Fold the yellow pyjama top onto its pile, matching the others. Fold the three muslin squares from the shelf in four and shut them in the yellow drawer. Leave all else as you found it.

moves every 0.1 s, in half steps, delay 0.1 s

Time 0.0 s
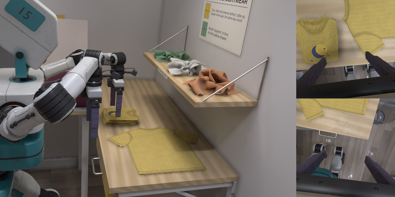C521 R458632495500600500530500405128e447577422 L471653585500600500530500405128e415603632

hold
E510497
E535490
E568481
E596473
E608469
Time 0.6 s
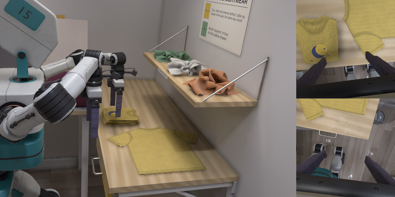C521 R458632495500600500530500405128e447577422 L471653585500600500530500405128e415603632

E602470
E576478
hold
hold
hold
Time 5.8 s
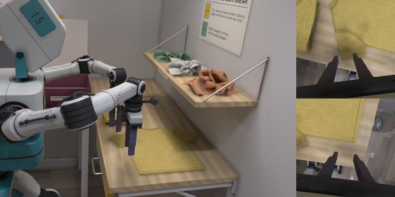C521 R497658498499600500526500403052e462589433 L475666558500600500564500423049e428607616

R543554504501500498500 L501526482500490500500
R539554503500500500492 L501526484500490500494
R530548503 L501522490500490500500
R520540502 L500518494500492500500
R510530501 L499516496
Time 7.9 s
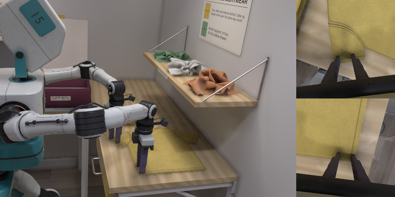C521 R508678500500600500526500403036e467597438 L475678554500600500572500430037e430612614

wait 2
R500508500500500500492 L500506500500500500492
R499508502
R498508506499500502490 L500506500500500500490
R498508508
R498508506499500502490 L499508502499500502490
R496508505502500501490
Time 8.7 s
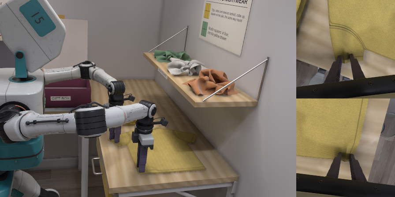C521 R508678501500600500526500403017e467597439 L475678554500600500572500430018e430612614

R496508505502500501494 L502506501500500500494
R498510506
R498508508499500502497 L499506502500500500496
R498508508
R498508506499500502495 L499506502501500502495
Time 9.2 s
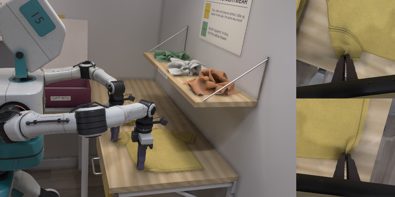C521 R507678502500600500526500403006e467597440 L475678554501600500572499430006e430612614

R498508506
R496508505
L499508502500500500500
hold
R500506500
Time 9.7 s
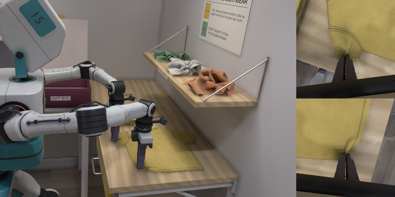C521 R507678503500600500525500403003e468597441 L475678554500600500572500430003e430612614

hold
hold
R496500499 L498500501
R494494500 L494494500
R492492500 L492490498
R490492499 L490488497
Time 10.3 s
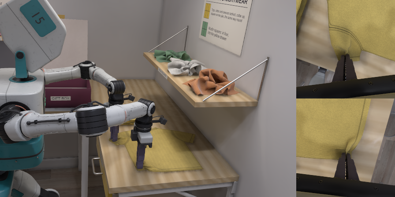C521 R506677503500600500526500403003e467596440 L474676554500600500572500430003e430611614

R487496496 L487492496
R483498495 L481496494
R475498492 L475500494
R471498493 L471500493
R467500492 L467500492
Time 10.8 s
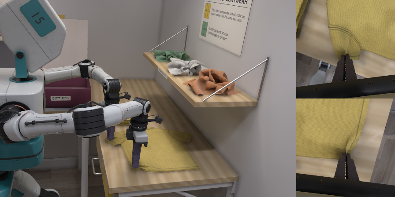C521 R500676502500600500526500403003e466595436 L468675552500600500572500430003e429610616

R466502490 L465500491
R466500490 L465500491
R467500492 L467498490
R471500493 L471498491
R475500492 L475500494
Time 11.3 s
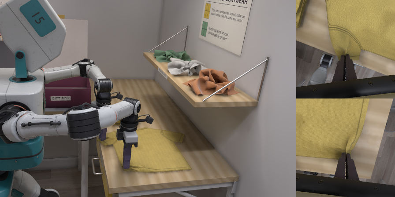C521 R492676500500600500526500403003e463595432 L460675550500600500572500430003e428610618

R479500494e491492489 L478500496
R483500495 L483498495
R484498497 L487498496
R488498498 L490498497
R494500498 L494498498
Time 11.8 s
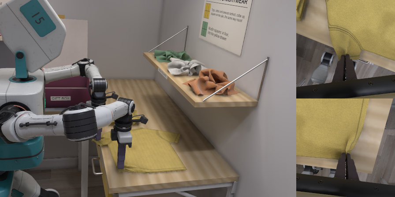C521 R487676498500600500526500403003e461594429 L455675548500600500572500430003e428609618

R498500499
hold
R500500500
hold
L502498501
R502494501 L508484502500506500500
R502486501499498502500 L515466505500510500500
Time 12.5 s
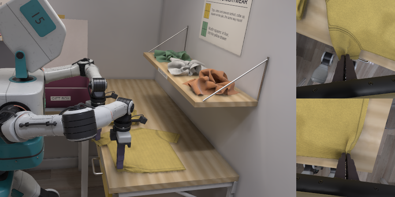C521 R487675498500600500526500403003e461594429 L455673548500600500570500429003e428609618

R504482501499498504500 L521460506500512500500
R506484502498500506500 L524464505500514500500
R506488502498500506500 L525468508500514500500
R506488500 L527470508501514498500
R510486501499500504500 L529472509501518498500
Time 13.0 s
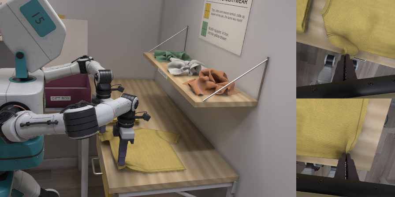C521 R488671498496600499526500403003e462593430 L461664550500600500562500422003e428605617

R511486503498500508500 L531474507500522500500
R513488504498500508500 L537476509500522500500
R516488503498500508500 L539476510501522498500
R518488503498500508500 L539478510501524498500
R518490503498500508500 L540482512500524500500
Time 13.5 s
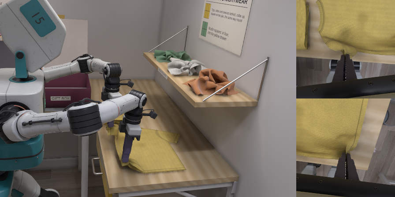C521 R491668499489599497526500403003e464593434 L470657553500600500545500411003e429603614

R518494503498500506500 L542488513500522500500
R517496505498498508500 L542492513501522498500
R517498505498498508500 L543498511501522498500
R518502503498500508500 L543506511501522498500
R518504503498500508500 L544512513501522498500
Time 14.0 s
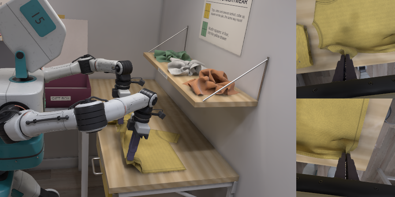C521 R497666500481598495526500404003e467594442 L483655556500600500523500403003e431603609

R517506505498500508500 L545514511501520498500
R517506505498500508500 L545516511500520500500
R515508505498500508500 L543520511500522500500
R514508502498500508500 L538522512501520498500
R513508504498500508500 L534520510501520498500
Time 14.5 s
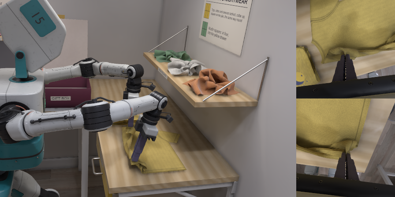C521 R501668501473596493526500404003e470597450 L495660560500600500504500400003e434606602

R511508503498500508500 L531518507501518498500
R510508503498500506500 L529520507501514498500
R510508501499500504500 L525522506501512498500
R510510501499500504500 L523522507500510500500
R508512502499500504500 L524524505500510500500
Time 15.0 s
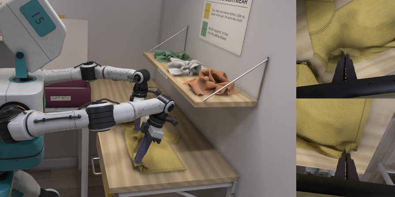C521 R504670502468594491526500403003e472601456 L502666562500600500490500400003e436609596

R508512502499498504500 L522526504501512498500
R508510502499498504500 L516526503501512498500
R506510502499500504500 L513524504500510500500
R502508501 L510514503500506500500
hold
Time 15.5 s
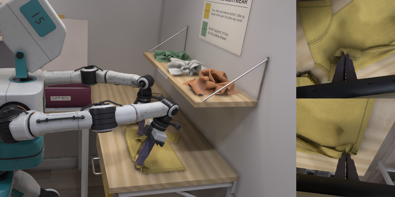C521 R506673503464593490526500404003e473603460 L506672563500600500481500402003e438612592

R500500500 L500500500
hold
R500498500 L498498501
R496490499501500496500e495482488 L486482498500492500500
R490482497503500490500 L475466494500484500500
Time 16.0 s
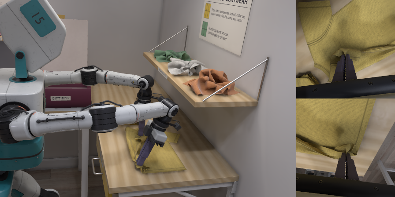C521 R505673503465593490526500404003e473603460 L506671563500600500482500402003e437612593

R487480496503500489500 L467460490500480500500
R485482495503500489500 L466462490499480502500
R485484495503500490500 L461468490499480502500
R483488495503502490500 L459472490499478502500
R481490494503502489500 L455476489499476502500
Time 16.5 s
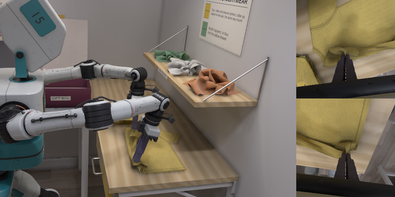C521 R501668501476597494526500403003e469596448 L495661560501600500504500400003e434606602

R479492494503500489500 L452478487499476502500
R475494494503498490500 L446478486500474500500
R475496494503498490500 L444480485499474502500
R476496495503500489500 L448486486499474502500
R479496494503500489500 L452492487499474502500
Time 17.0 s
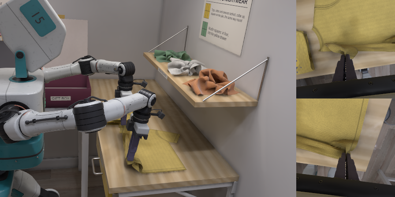C521 R495666500487599497526500403003e465593438 L481655556501600500527500404003e431603610

R479500494502500492500 L456500487499476502500
R479504494502500494500 L461506490499476502500
R480508496502500494500 L463514491499478502500e492496514
R483512495502500494500e488494484 L463518491499478502500
R485514495502500494500e490494484 L467522490500478500500
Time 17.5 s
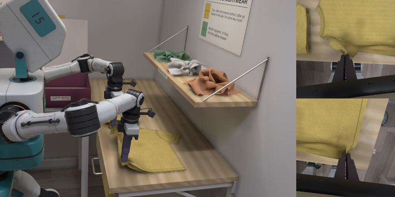C521 R489668498494600499526500403003e462592431 L470658553500600500548500412003e429603614

R485514495502500494500 L471526493500478500500
R486514498502500494500 L478526496499478502500
R488512498502500494500 L485526495499480502500
R492512498 L490526497500484500500
R494514498 L494524498500488500500
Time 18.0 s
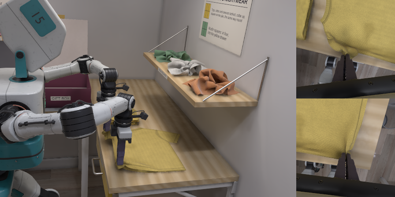C521 R486671497499600500526500403003e460592428 L465665551500600500563500423003e428605616

R496514499 L496526499500492500500
R496512499 L498528499500492500500
R496512499 L498528499500492500500
R496514499 L498528499500492500500
R498514499 L498530499500492500500
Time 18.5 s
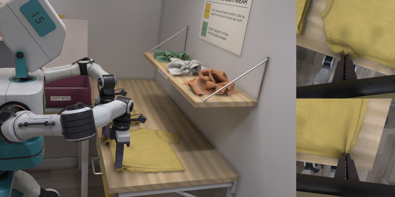C521 R485675497499600500526500403003e461594427 L464672551500600500569501428003e428609617

R498512499501500498500 L500530500500492500500
R500508500 L500518500
hold
hold
hold
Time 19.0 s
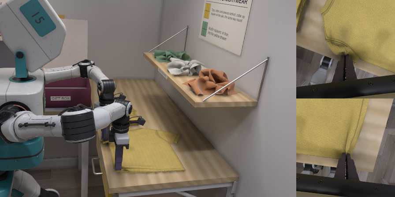C521 R485677497500600500526501403003e461594427 L464676551500600500571500430003e429611617

hold
R500500494500500500515 L500500500500500500515
R500500485500500500533 L500502500500500500533
R503500482
R505500485
R503500490
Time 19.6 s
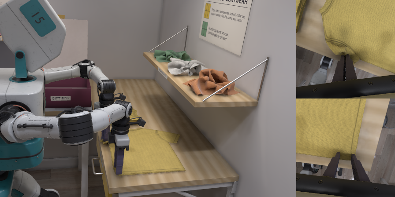C521 R485677494500600501526501403036e459595424 L464676551500600500571500430025e429611617

L500498500
R500496500 L502496501
R500492500 L502492501
R500484500 L500484500
R500480500 L500480500
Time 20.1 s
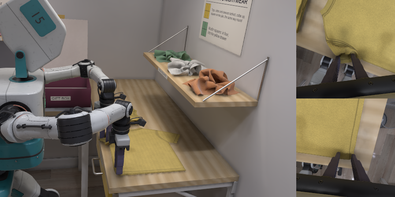C521 R486676493500600501526501403036e459595424 L464675551500600500572500430036e429610617

R500486500 L500488500
hold
hold
R502496501498514499500 L499486498500486500500
R502492501498528499497e499486510 L499474498501472498503
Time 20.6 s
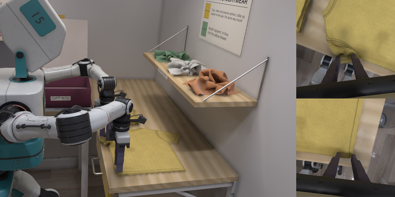C521 R486673493500600500522500402036e459594424 L464672551500600500574501433036e428608617

R502492501500534500500 L496474499499466498500
R502494501500534500500 L494482498498466499500
R504498501500536500500 L498490499500466500500
R503500503500538500500 L498494499500466500500
R501500502500538500500 L496498499500466500500
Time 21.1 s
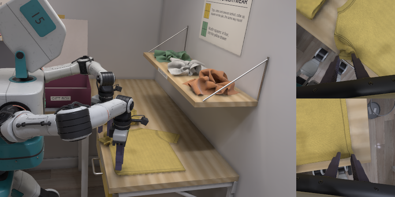C521 R486672494500600500488500401033e458592425 L463667551501600500592499460039e428605617

R501500502500536500500 L494498498500466500500
R502500501500536500500e499490504 L494498498500466500500
R502500501500536500500 L496500499500466500500
R502500501500536500500 L496500499500466500500
R502500501500538500497 L496500499499466502500
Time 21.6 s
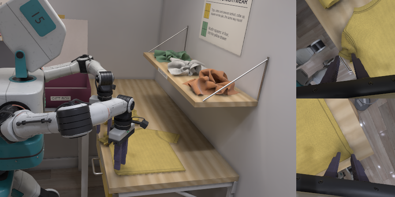C521 R487672494500600500455499411033e458590426 L462667550501600500600499492039e427604617

R499500502500538500500 L496498499500466500500
R501500502500536500500 L496498499500466500500
R502500501500536500500 L496498499500466500500
R502500501500536500500e495488503 L496500499500466500500
R500500500500536500500 L496500499500466500500
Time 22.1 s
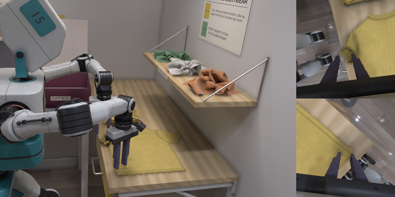C521 R487672494500600500426499432030e458589427 L461667550500600500597500525039e427603617

R500500500500538500500 L496500499500466500500
R500504500502538501500 L497506497500470500500
R500508500500536500497 L497514497500476500500
R500512500500536500500 L496520499500478500500
R500512500500534500500 L496524499500480500500e499502502
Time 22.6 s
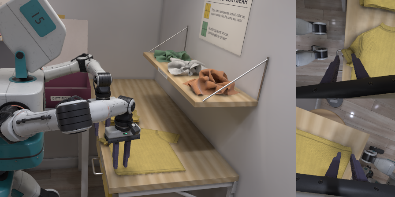C521 R487673495499600500407499462027e458588428 L460669550500600501587499550039e427603617

R500512500500522500500 L498522499500488500500
R500510500e505512497 L500518500500496500500
R500508500500502500500e506514495 L500516500
R500508500500504500500e504514495 L501516498
R500506500e503512497 L500516500
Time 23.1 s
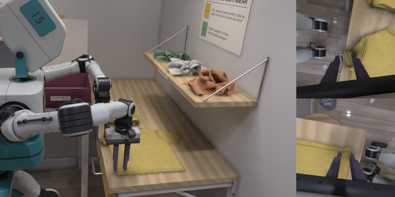C521 R487676494499600500404499473027e459591427 L460674549500600501584499555039e428604617

R500506500500502500500e504514495 L500514500
R500504500 L500508500
hold
hold
hold
R500504500 L500502500
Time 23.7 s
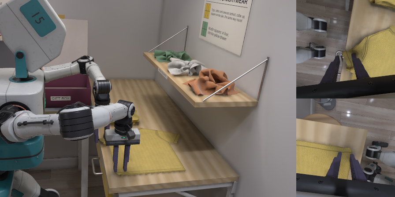C521 R487677494499600500403500474027e460593427 L460676549500600501584499555039e428605617

R500508500 L500504500
R500508500
R500506500
hold
R500504500500500500493 L502500501500500500493
R502504501 L503500503
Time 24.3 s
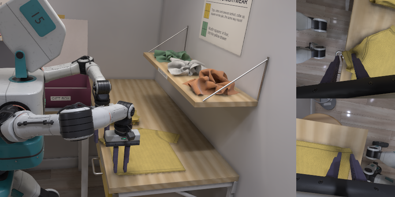C521 R487678495500600500403500474027e460593427 L460677549500600501584499554039e428606617

R504504501500500500490 L507500504500500500485
R506504502 L509500505
R506504502499500502492 L507502504500500500490
R506504500 L507502504500500500490
R506504500500500500497 L507500504500500500494
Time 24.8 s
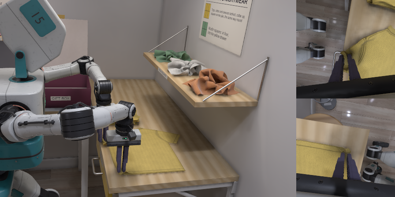C521 R488678495499600500403499474008e460593428 L462677551500600501584499554014e428606617

R506504500 L507500504
R506504502 L507500504500500500495
R506504502 L509500505
R506504502 L507500504
hold
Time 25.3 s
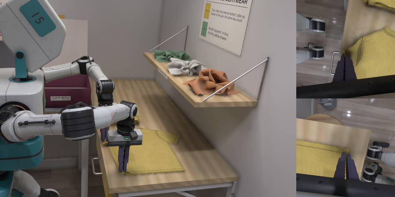C521 R490678495500600500403500474004e461593428 L463677552500600501584499554003e428606617

L502500501
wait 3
R502502499 L500496500
L501488498
R502498501499500502500 L501476498500502500500
R502494501499500504500 L502466499499504502500
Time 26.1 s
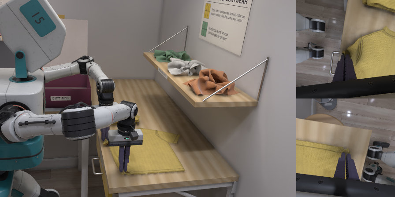C521 R490678495500600500403500474004e461593428 L464676552501600501584499555003e427605617

R504492501499500504500 L502458501499506502500
R504490501499500504500 L504452501498506499500
R504490501499500504500 L506454502500506500500
R504490501498500506500 L508460500500508500500
R506492502498500508500 L512468502499512502500
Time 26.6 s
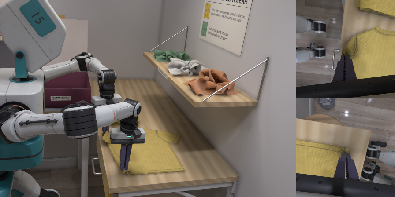C521 R491675496496600499404495474004e462593431 L465663552500600500587500550003e427600616

R506492502498500508500 L517474505500514500500
R510490503498500508500 L525478508500516500500
R512490502498500508500 L531480507500516500500
R512492502498500508500 L537484509500516500500
R511492503497500510500 L541486510501516498500
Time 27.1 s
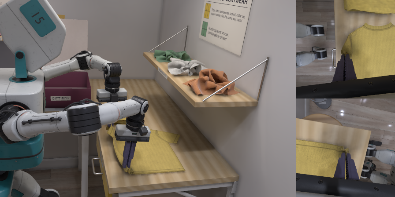C521 R493673496489599497404488474004e464593434 L470657553499600499592501538003e427599614

R513492504497500510500 L541490510501516498500
R513496504500500508500 L539494510500516500500
R513498504499500510500 L539500510500516500500
R514498502497500510500 L539504510499516502500
R513498504497500510500 L538510512499516502500
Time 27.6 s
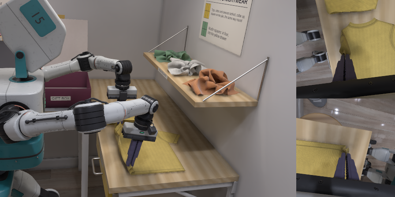C521 R497671497480598495406479475004e466594440 L481654556499600499597501524003e430599610

R513500504497500510500 L538512512499516502500
R516500503497500510500 L541516510499516502500
R515500505497500510500 L541518510499516502500
R513500504497500510500 L537518509499516502500
R511500503497500510500 L533518508499516502500
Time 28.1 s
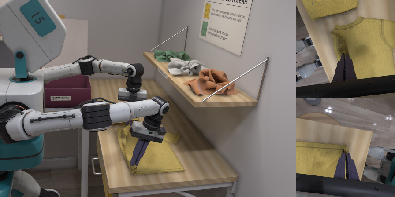C521 R501671498470595493408470475004e470597448 L492658559496600499599504509003e433602602

R511500503498500508500 L529520507499514502500
R511502503498500508500 L527520506498512501500
R510504501498500508500 L525522506498512501500
R510504503498500508500 L523526507499512502500
R510506503498500508500 L521528506499512502500
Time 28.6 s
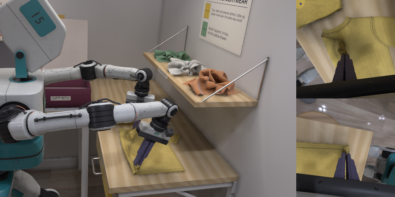C521 R504671499462592490411461476004e473601458 L500664561492600497600507495003e437607591

R508506502498500508500 L522530504499512502500
R508508500498500506500 L520532504499512502500
R508508500498500506500 L516528503499510502500
R504506501 L510518503499506502500
hold
